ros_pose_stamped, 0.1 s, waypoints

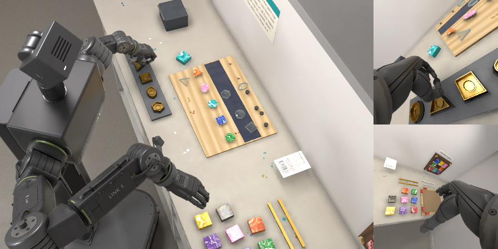R 473 -165 449, 0 0 -100, 100 0 0, 81, tips 13 -10 103, 18 89 104, 3 90 105, -11 90 102, -24 88 86. L 112 544 51, 0 0 -100, -74 -68 0, 6, tips 15 -25 91, 15 -51 92, 5 -37 56, -8 -34 50, -18 -34 45. Base. Camera 598 -602 1531, -14 51 -85, 97 24 -2
right_pose: {position: {x: 0.4728, y: -0.1655, z: 0.4492}, orientation: {x: -0.708, y: -0.707, z: 0.001, w: 0.001}}
right_gripper: {position: 0.0806}
right_thumb: {thumb_x: 0.0126, thumb_y: -0.0104, thumb_z: 0.1033}
right_index: {index_x: 0.0177, index_y: 0.0890, index_z: 0.1043}
right_middle: {middle_x: 0.0033, middle_y: 0.0896, middle_z: 0.1053}
right_ring: {ring_x: -0.0105, ring_y: 0.0899, ring_z: 0.1022}
right_little: {little_x: -0.0237, little_y: 0.0878, little_z: 0.0858}
left_pose: {position: {x: 0.1125, y: 0.5438, z: 0.0508}, orientation: {x: -0.916, y: 0.402, z: 0.001, w: 0.001}}
left_gripper: {position: 0.0058}
left_thumb: {thumb_x: 0.0151, thumb_y: -0.0251, thumb_z: 0.0905}
left_index: {index_x: 0.0149, index_y: -0.0505, index_z: 0.0922}
left_middle: {middle_x: 0.0052, middle_y: -0.0366, middle_z: 0.0559}
left_ring: {ring_x: -0.0080, ring_y: -0.0345, ring_z: 0.0500}
left_little: {little_x: -0.0183, little_y: -0.0342, little_z: 0.0451}
base: {forward: 0.0000, left: 0.0000, turn_left: 0.000}

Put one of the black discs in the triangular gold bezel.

right_pose: {position: {x: 0.4735, y: -0.1649, z: 0.4493}, orientation: {x: -0.708, y: -0.707, z: 0.001, w: 0.000}}
left_pose: {position: {x: 0.0855, y: 0.5464, z: 0.0496}, orientation: {x: -0.911, y: 0.413, z: 0.001, w: 0.000}}
left_gripper: {position: 0.0000}
left_thumb: {thumb_x: 0.0154, thumb_y: -0.0286, thumb_z: 0.0891}
left_index: {index_x: 0.0160, index_y: -0.0476, index_z: 0.0903}
left_middle: {middle_x: 0.0052, middle_y: -0.0366, middle_z: 0.0558}
left_ring: {ring_x: -0.0081, ring_y: -0.0337, ring_z: 0.0507}
left_little: {little_x: -0.0181, little_y: -0.0342, little_z: 0.0450}
base: {forward: -0.0001, left: 0.0000, turn_left: 0.000}
